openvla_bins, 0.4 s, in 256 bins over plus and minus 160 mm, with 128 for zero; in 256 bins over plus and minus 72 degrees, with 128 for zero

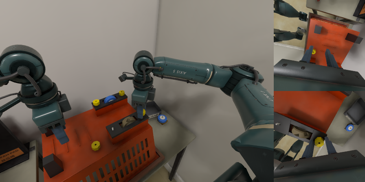R 20 83 492, 0 82 57, 30 -54 78, 37. L -215 120 348, 0 82 57, -58 -46 67, 42. Base. Camera 664, 0 -82 -57

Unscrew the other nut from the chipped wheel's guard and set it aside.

128 128 128 127 152 145 85 128 128 128 128 128 128 97 128 128 128
